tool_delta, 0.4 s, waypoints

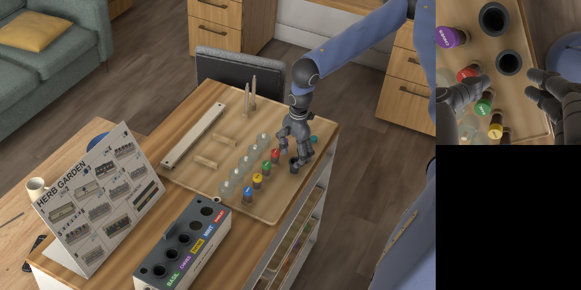R 266 1306 1342, 0 100 0, 62 0 -79, 53, tips 0 -38 177, 15 37 178, -15 37 178. Base. Camera 1407, 0 68 73, 100 0 0

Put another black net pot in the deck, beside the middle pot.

R520497510500501500501t500500500i500500500m500500500 B500500500
